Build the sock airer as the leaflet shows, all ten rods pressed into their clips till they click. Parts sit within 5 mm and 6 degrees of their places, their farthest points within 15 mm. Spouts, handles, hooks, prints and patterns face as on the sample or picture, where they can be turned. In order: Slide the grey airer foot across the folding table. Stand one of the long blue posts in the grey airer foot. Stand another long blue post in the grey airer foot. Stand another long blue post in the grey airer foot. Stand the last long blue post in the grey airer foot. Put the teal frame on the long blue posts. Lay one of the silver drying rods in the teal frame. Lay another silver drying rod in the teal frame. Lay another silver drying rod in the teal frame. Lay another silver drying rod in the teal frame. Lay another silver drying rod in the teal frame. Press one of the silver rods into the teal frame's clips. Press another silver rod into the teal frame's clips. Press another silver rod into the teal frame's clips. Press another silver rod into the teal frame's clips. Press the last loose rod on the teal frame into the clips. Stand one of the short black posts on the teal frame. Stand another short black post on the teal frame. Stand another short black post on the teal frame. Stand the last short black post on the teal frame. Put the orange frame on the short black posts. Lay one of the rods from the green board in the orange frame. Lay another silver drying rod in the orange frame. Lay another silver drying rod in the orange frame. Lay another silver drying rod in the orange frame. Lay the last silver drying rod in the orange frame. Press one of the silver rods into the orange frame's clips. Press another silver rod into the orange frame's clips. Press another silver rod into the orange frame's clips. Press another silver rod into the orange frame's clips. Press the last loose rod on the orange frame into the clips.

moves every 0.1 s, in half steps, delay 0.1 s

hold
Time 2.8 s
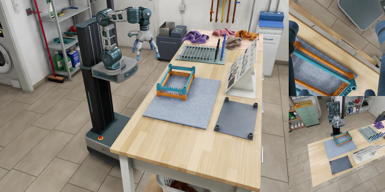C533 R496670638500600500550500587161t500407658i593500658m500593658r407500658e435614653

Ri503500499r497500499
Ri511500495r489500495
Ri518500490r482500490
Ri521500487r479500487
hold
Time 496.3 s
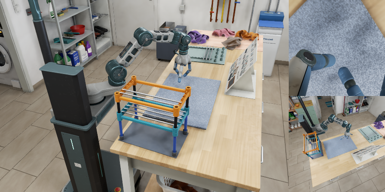C533 R559715643500600500597500474014t500484658i624500638m500516657r376500638e494635616

B507500500
B515500499
B524500498
B532500498
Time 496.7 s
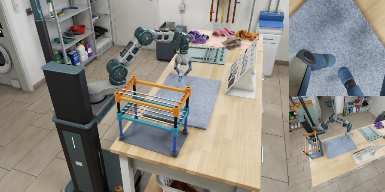C533 R561715648500600500596500474014t500484658i624500638m500516657r376500638e496635621

B539500497
B546500496
B552500496
B557500496
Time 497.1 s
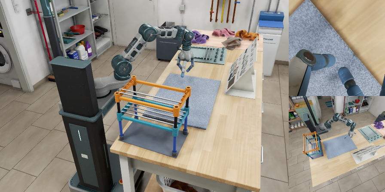C533 R569715665500600500596500473014t500484658i624500638m500516657r376500638e504635639

B561500495
R500500500 B565500495
B568499495
B569499495
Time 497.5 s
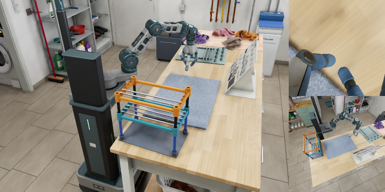C533 R580715690500600500596500471014t500484658i624500638m500516657r376500638e514635664

B570500496
B570500497
B569500496
B566500495
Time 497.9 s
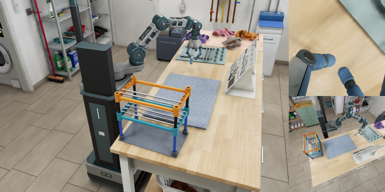C533 R592715716500600500595500470014t500484658i624500638m500516657r376500638e526635691

B563500495
B559499495
B555500496
B549500498
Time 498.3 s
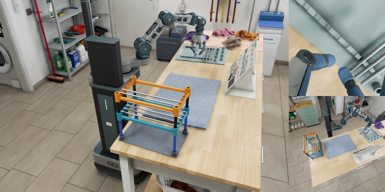C533 R603716738500600500595500469014t500484658i624500638m500516657r376500638e537635714

B542500498
B535500497
B528500498
B520500498
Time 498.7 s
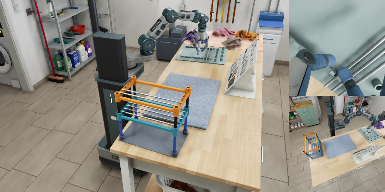C533 R610716752500600500595500468014t500484658i624500638m500516657r376500638e543635729

B511500499
hold
hold
hold
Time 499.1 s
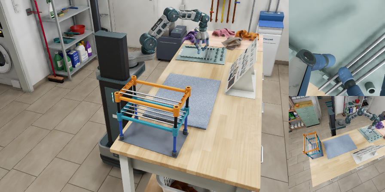C533 R611715754500600500595500468014t500484658i624500638m500516657r376500638e544635731

hold
hold
hold
R500500512
R500500525500498500500
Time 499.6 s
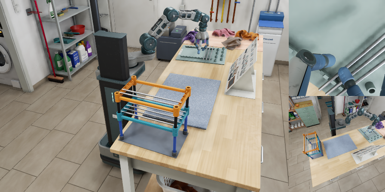C533 R611715754500600500595500468014t500484658i624500638m500516657r376500638e544635731

R500500532
R501502531500498500500
R502500517
hold
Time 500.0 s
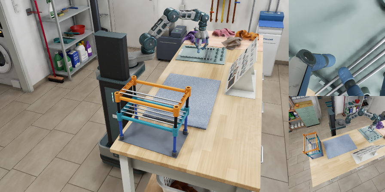C533 R611716761500600500595500469014t500484658i624500638m500516657r376500638e545637735

R500500500
R501500498
hold
R511502501
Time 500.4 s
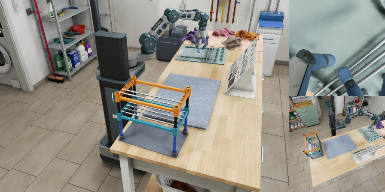C533 R611716761500600500595500469014t500484658i624500638m500516657r376500638e545637735

R532508509
R547516515
R548522516
R536524514
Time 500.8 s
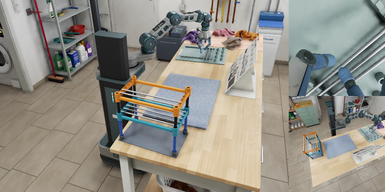C533 R619718763500600500595500469014t500484658i624500638m500516657r376500638e552647737

R519524506
R508524502
R502524501
R500524500
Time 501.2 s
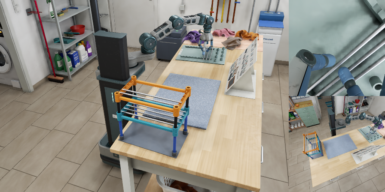C533 R622724763500600500595500469014t500484658i624500638m500516657r376500638e555652738

R497520501
R497514501
Rm500501501
Rm500502501
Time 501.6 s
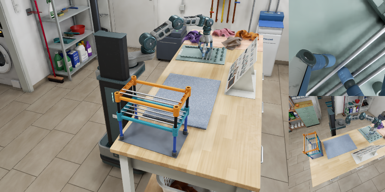C533 R622727764500600500595500469013t500484658i624500638m500515657r376500638e555652738

hold
hold
Rt500505500
hold
Rt500505500
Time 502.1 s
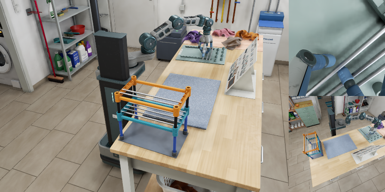C533 R622727764500600500595500469010t500486658i624500638m500515657r376500638e555652738

Rt500505500
Rt500505500
Rt500502498m500498499
Rt500507495i498500502m500488494r503500502
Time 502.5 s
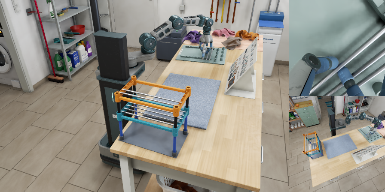C533 R622727764500600500595500469005t500491658i624500638m500515657r376500638e555652738

Rt500512492i494500505m500480489r506500505
Rt500513492i493500506m500478487r507500506
Rt500513492i493500506r507500505
Ri493500505r507500505
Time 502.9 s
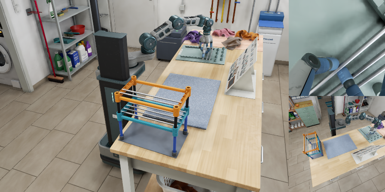C533 R622727764500600500595500469002t500492656i619500642m500513656r381500642e555652738

Ri493500505r507500505
R500492500i493500505r507500505
R500476500
R498464496500502500500
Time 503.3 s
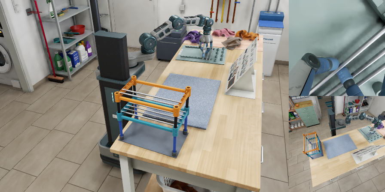C533 R622725764500600500595500469002t500492656i618500643m500513656r382500643e555652738

R494460487500506500500
R483460470500512500500
R471462446500520500500
R459464426500526500500
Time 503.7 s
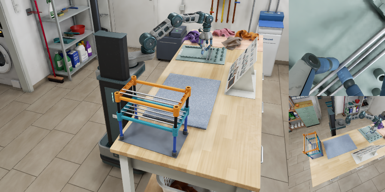C533 R618717758500600500592500461002t500492656i618500643m500513656r383500643e550643734

R453464413500532500500
R450466407499534502500
R448466406499532502500
R448468406499532502500e447450444
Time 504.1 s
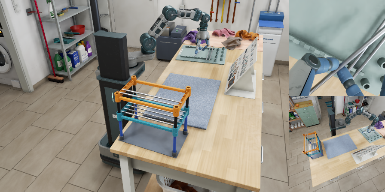C533 R608709739501600500581499441002t500492656i618500643m500513656r383500643e538628724

R447468408499532502500
R448470406499532502500
R447470408499534502500
R447472408499534502500
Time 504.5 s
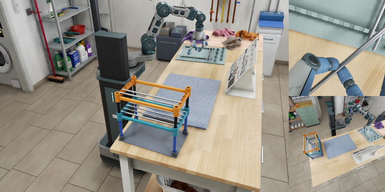C533 R596703720501600500564499424002t500492656i618500643m500513656r383500643e526620714

R445472407501532503500
R444474408501532503500
R444474408499532502500
R444474408499532502500
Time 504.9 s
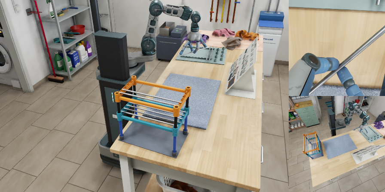C533 R583697701501600500544500410002t500492656i618500643m500513656r383500643e513616708

R444472408499532502500
R447468408499532502500
R452464411499532502500
R457456409499534502500t500512493i493500505m500478486r507500505
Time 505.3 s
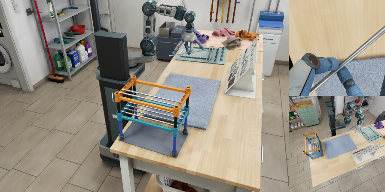C533 R572691682501600500522500403002t500492656i618500643m500513656r383500643e504615705

R464450410499534502500
R468444410499532502500
R473438413500532500500
R477434415500532500500
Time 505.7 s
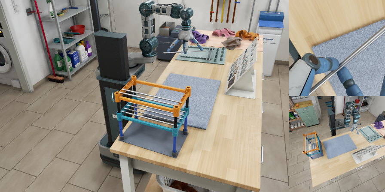C533 R564679663501600500498500400002t500492656i617500644m500513656r383500643e502615700

R481430416499532502500e513502457
R487428419499532502500e520502449
R488426420500534500500
R489426422500532500500
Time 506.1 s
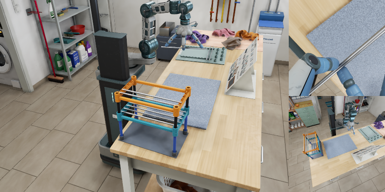C533 R560664646500600500474500403002t500492656i617500644m500513656r383500643e505615691

R490430425500530500500
R492448433500526500500
R494472450500520500500
R496490470499512502500
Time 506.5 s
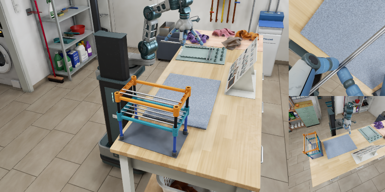C533 R557653632500600500456501410002t500492656i617500644m500513656r383500643e510616679

hold
hold
R502500501
hold
